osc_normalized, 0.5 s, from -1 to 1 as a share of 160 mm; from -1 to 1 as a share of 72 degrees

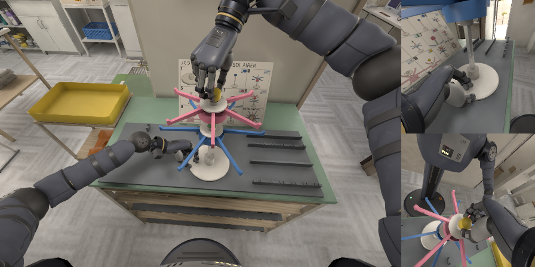R 470 -33 372, 0 0 -100, -77 64 0, 25, tips 15 26 124, 24 67 125, 6 66 125, -10 40 63, -21 40 57. L 455 32 40, -28 -44 -85, -65 74 -17, 15, tips 15 -29 125, 23 -59 125, 6 -58 124, -10 -41 61, -22 -40 55. Base. Head 0 51. Camera 125 1 628, 63 0 -78, 0 -100 0

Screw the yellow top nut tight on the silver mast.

[0.002, -0.001, -0.003, 0.001, 0.003, -0.704, 0.79, 0.014, 0.018, -0.007, -0.005, -0.017, -0.004, 0.001, -0.014, -0.002, 0.001, 0.000, -0.023, -0.003, 0.003, -0.020, 0.000, 0.000, 0.000, 0.000, 0.000, 0.000, 0.99, 0.000, 0.000, 0.000, 0.000, 0.000, 0.000, 0.000, 0.000, 0.000, 0.000, 0.000, 0.000, 0.000, 0.000, 0.000, 0.000, 0.000, 0.000, 0.000, 0.000]
